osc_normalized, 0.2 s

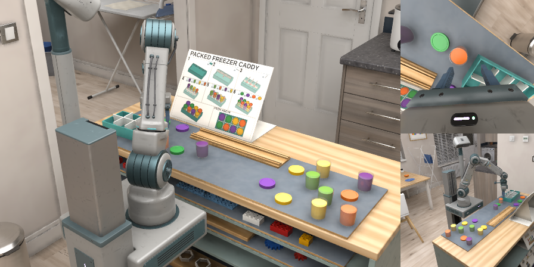R 395 287 92, 0 0 -100, -60 80 0, 65. Base. Camera -840 -948 910, 69 57 -44, 63 -78 -2

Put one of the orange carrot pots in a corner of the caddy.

[-0.051, -0.118, -0.008, -0.001, 0.013, 0.189, -0.19, 0.000, 0.000, 0.000]
